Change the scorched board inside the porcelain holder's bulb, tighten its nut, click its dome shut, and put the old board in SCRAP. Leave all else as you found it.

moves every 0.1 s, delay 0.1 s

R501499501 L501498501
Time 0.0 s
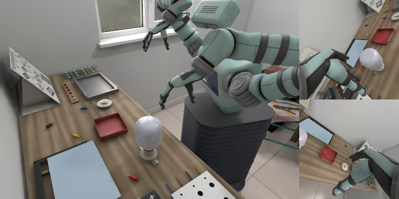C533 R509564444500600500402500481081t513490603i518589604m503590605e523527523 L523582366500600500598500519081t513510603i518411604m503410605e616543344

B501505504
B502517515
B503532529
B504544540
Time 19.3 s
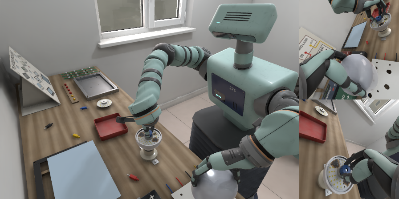C533 R500622375500600500513500599018t511523604i519554605m503554605e515563420 L541605315500600500600500498081t513513602i518411604m503411605e623596288

R501499502500449500500t504524491
R500499502500449500500t501525490
R500498502500450500500i499484494
R500498502500450500500
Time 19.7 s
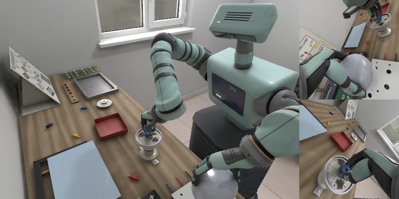C533 R500622375500600500439500579018t516523604i518555605m503553604e515554425 L541605316500600500600500498081t513513602i518411604m503411605e623596288

R499499502500450500500e484493528
R500498502500450499500t499526490i499483494
R499498502500449499500
R499499502499449500500
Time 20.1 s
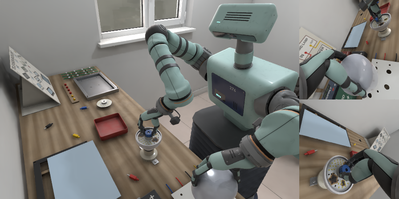C533 R500622375500600501401500514018t515523604i518555605m503553605e509549438 L541605316500600500600500498081t513513602i518411604m503411605e623597288

R500498502499450500500
R500498502500450499500
R499499502500450499500t498525490
R499499502500450500500
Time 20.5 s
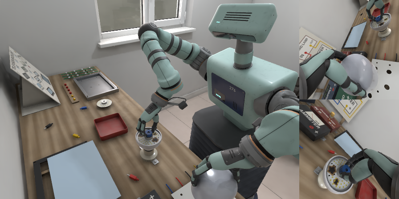C533 R500622375500600501420501440018t515523604i518555605m503553605e501551455 L541605316500600500600500498081t513513602i518411604m503411605e623597288

R500499502499451500500t498519494i500487496m501495498
R499499502499459499500t500506499i500495499m500498500
R499498501499472499500t501499500i500501500m500499500
R499499501500496499500t501499500i499501500m500501500
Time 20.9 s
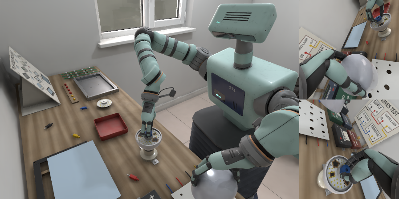C533 R500622375500600500475500403020t514523605i518556606m503554605e496558468 L541605316500600500600500498081t513513602i518411604m503411605e623597288

R499499502500519499500t500498500i499502500
R501499502500536500500t500498500i499502500m500503500
R501499501500547500500t500494500i500505500m500506500
R500498501500551500500t499496500i500505500m500507500
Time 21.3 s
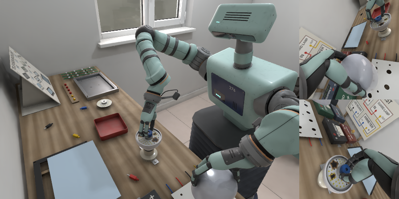C533 R500622376500600500444501417025t515520605i517559606m503557605e497556466 L541605316500600500600500498081t513513602i518411604m503411605e623597288

R500498501500551500500t498497500i500503500m500504500
R500498501500551501500i500500499
R501499501500551501500
R501499501500551500500t499500500i500499500
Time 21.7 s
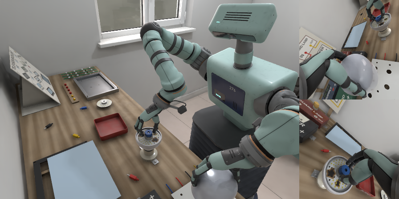C533 R500622375500600500402500480033t513517605i517562605m503562605e504549450 L541605316500600500600500498081t513513602i518411604m503411605e623597288

R501499502501551500500
R501498502501551500500
R502499502500551500500
R502499501500550500500e511518470
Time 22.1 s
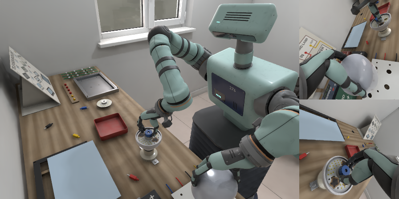C533 R500622375500600500417500556033t513517605i517562605m503562605e512549433 L541605316500600500600500498081t513513602i518411604m503411605e623596288

R501499501501550500500
R500499502500550500500
R501499502500549501500t500503500i500497500m500497500
R501499502500550500500t500505500i500494500m500495500
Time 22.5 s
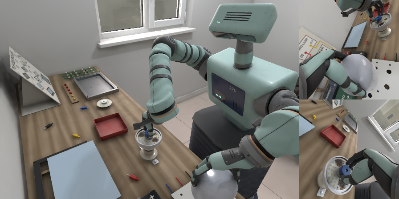C533 R500622375500600500480500598032t513517605i517562606m503562605e516557423 L541605316500600500600500498081t513513602i518411604m503411605e623596288

R501498501500548500500t500505500m500495500
R501499501500540500500t500505500i500494500m500495500
R501499502500527500500t500505500i500499500m500495500
R501499503500503500500t500504499i500495499m500499499
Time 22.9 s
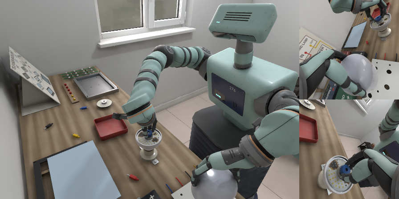C533 R500622375500600500545500589023t512521605i518557606m503556606e515564420 L541605316500600500600500498081t513513602i518411604m503411605e623596288

R501499503499481500500t502514496i500489497m501496498
R501499502499464500500t503519493i500486495m501495497
R501499502500454500500e506487500
R501498503500450501500t502519494i499486495m500494498
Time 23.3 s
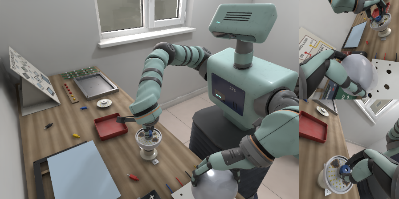C533 R500622375500600500512500599020t513523604i518556605m504555605e516562420 L541605315500600500600500498081t513513602i518411604m503411605e623597288

R500498502500449500500t502521493i499485495m500494498
R500498502500450500500t502524491i498483494m500493498
R500498502500451500500t503527490i499482494m500493498
R500498502500450500500
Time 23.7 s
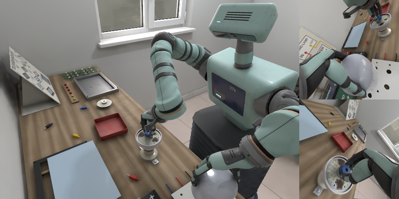C533 R500622375500600500438500579019t513523604i518555605m503553604e515554425 L541605316500600500600500498081t513513602i518411604m503411605e623596288

R500498502499450500500e484492529
R500498502499450500500
R499498502500450500500
R499498502500451500500
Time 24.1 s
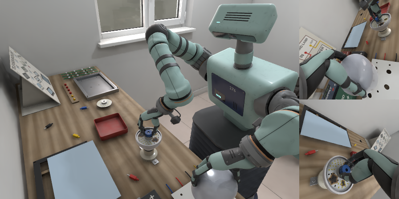C533 R500622375500600500401500512018t514523604i519555605m503553605e509549438 L541605316500600500600500498081t513513602i518411604m503411605e623597288

R499498502500451499500t502525490
R499498502500450499500
R499498502499450499500t501523491i497484494
R500499502499451499500
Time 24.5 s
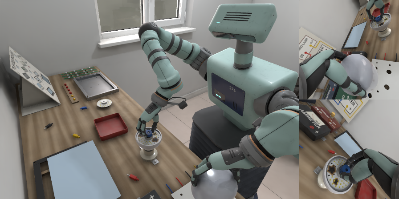C533 R500622375500600501421500439018t514524604i519555606m503554605e502550455 L541605316500600500600500498081t513513602i518411604m503411605e623597288

R499499502500452500500t500517494i498487496m501495498
R499498501500460500500t500506499i501495499m500498500
R499498501499471499500t500499500i502499500m500501500
R499498501499484499500t500499500i501500500
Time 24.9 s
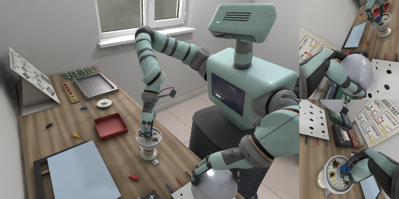C533 R500621375499600500475500403020t515523604i519556606m503554605e497557468 L541605316500600500600500498081t513513602i518411604m503411605e623597288

Rt500499500i501501500m500502500
Rt499498500i500502500m500503500
Rt499495500i500505500m500506500
Rt498495500
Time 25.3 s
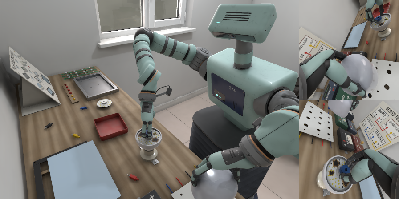C533 R500621375500600500484500401025t515520605i520558606m502557605e496559470 L541605316500600500600500498081t513513602i518411604m503411605e623597288

Rt498497500i499503500m501504500
Ri499501499
R500499501
Ri499500500
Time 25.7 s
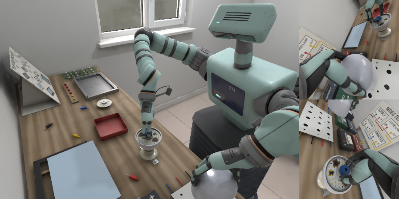C533 R500621375500600500484500401032t513516605i519562605m503561605e496559470 L541605316500600500600500498081t513513602i518411604m503411605e623597288

hold
hold
R501499502500511500500
R501499502500525500500
R502499501500537500500
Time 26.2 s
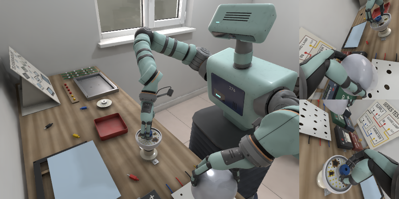C533 R500622375500600500471500404033t513516605i518562606m503562605e496558469 L541605316500600500600500498081t513513602i518411604m503411605e623597288

R502499501500546500500
R501498501500550500500
R500498501500551501500
R500498501500551501500
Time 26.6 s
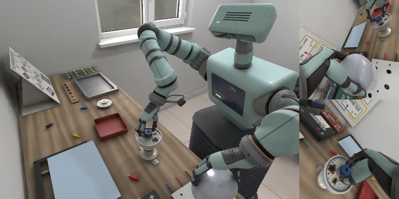C533 R500622375501600500416501445033t513516605i518562606m503562605e500551458 L541605316500600500600500498081t513513602i518411604m503411605e623597288

R501498501500551500500
R501499502501551500500
R502499502501550500500
R502499501501551500500
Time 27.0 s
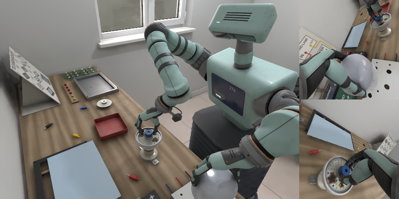C533 R500622375500600500402501520033t513516605i518562606m503562605e508548441 L541605316500600500600500498081t513513602i518411604m503411605e623597288

R501499501501550500500e514514467
R501498501500550501500
R501499502500550501500
R502499502500550500500
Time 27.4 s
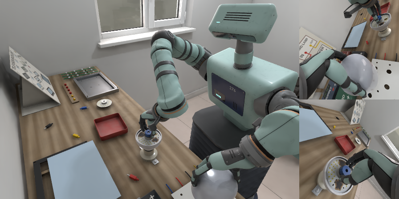C533 R500622375500600500445500584033t513516605i518562606m503562605e515552427 L541605316500600500600500498081t513513602i518411604m503411605e623596288

R501499502500550500500t500503500i500496500m500497500
R500499501500549500500t500505500i500494500m500495500
R501499501499547500500t500505500i500493500m500495500
R501499502499540500500t500505500i500494500m500495500
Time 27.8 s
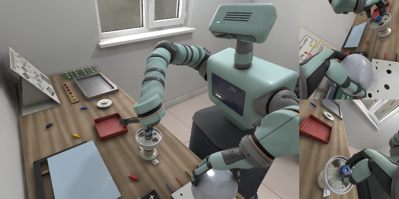C533 R500622375500600500519500598026t513520605i518558606m503558605e517561420 L541605316500600500600500498081t513513602i518411604m503411605e623596288

R500499503500528500500t500505500i500498499m500495500
R501499502500504500500t500501500i500496499m500499500
R502499501500480500500t501511497i499491497m500497498
R502498501500463500500t502520493i499484495m500493497e508491496
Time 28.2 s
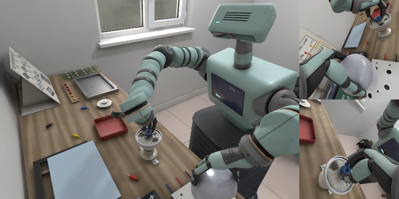C533 R500622375500600500542500591022t513521605i518556606m503556606e514565420 L541605316500600500600500498081t513513602i518411604m503411605e623597288

R501498502500453500500t502526489i499480493m500491496
R501498503500450500500t501525490
R501498503500449500500t501525490i499480493m501491497
R501498502500448500500t500525490
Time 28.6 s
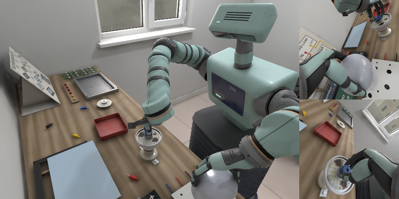C533 R500622375500600500475500597018t515523604i519554605m503554605e516558421 L541605315500600500600500498081t513513602i518411604m503411605e623596288

R501498502500448500500t500526490i498482493
R501498503500448500500
R501498503500448500500e485490529
R501498503500449500500t499525491i498483494m500493497
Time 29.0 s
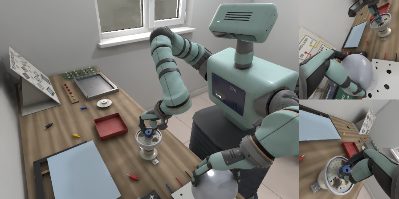C533 R500622375500600500414500551018t515523604i518554605m503554605e514550430 L541605315500600500600500498081t513513602i518411604m503411605e623596288

R500498503500449500500t499523491i499484494m500494497
R500498503500448500500t498522492i499485495
R500498503500448500500t498521492m501495498
R500498503500448500500
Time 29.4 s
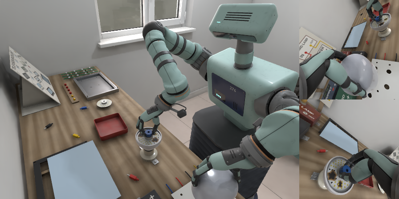C533 R500622375500600500403500476019t515523604i519554606m503554605e506548445 L541605315500600500600500498081t513513602i518411604m503411605e623596288

R499498503500448500500
R499498503500449500500t498524491i498483494m501493498
R499498503500451500500t498520494i499487496m500495498
R498498503499458500500t499507499i500495499m500498499
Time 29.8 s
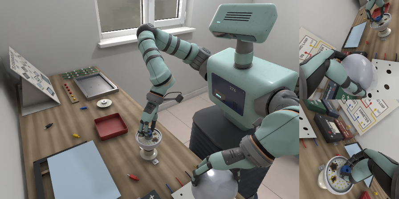C533 R501622375500600501447501415019t515523604i518554606m504554605e499553463 L541605316500600500600500498081t513513602i518411604m503411605e623597288

R498498502499470500500t500499500i501500500m500500499
R498498502499494500500t500498500i500501500m500501500
R499498502499518500500t499498500i499501500m500502500
R501499501500535500500t499498499i499501499m500503500
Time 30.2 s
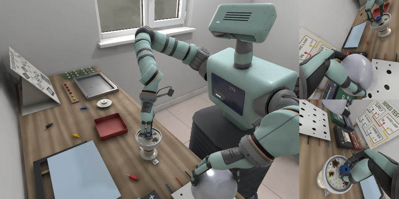C533 R500622375500600500470500404023t516521605i520557606m503555605e497557469 L540605316500600500600500498081t513513602i518411604m503411605e623597288

R502499501500545500500t499495500i499506499m500506500
R502498501500550501500t499496500i499506499
R501498501500551501500t498498500i499504499
R501498501500551500500i499501500
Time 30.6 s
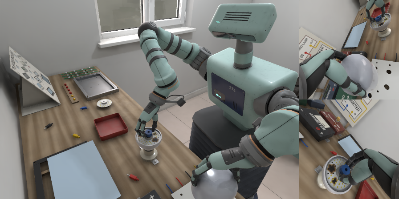C533 R500622375501600500416500445032t515517604i518562605m503561605e501550458 L541605316500600500600500498081t513513602i518411604m503411605e623597288

R501498502501551500500i500499500
R502498502501550501500 Lt500481503m501514502
R502499501500550501500
R501499501500550500500e515511464
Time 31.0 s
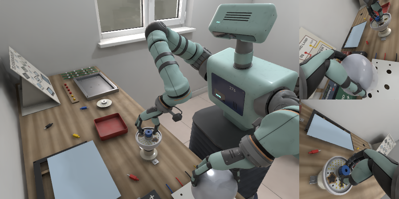C533 R500621375500600500402500520032t513517604i518562605m503561605e509547440 L541605316500600500600500498081t513513602i518411604m503411605e623596288

R501498502501550500500
R501499502501550500500
R502499501500550500500
R502499501500550500500
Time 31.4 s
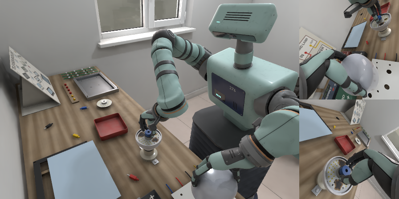C533 R500621375500600500445500583032t513517604i518562605m503561605e515552427 L541605316500600500600500498081t514513602i518411604m503411605e623596288

R501499502500550500500t500502500i500498500m500498500
R500499502500550500500t500504500i500495500m500496500
R500499502500548500500
R501498501500539500500t499504500i500495500m500496500e492521499
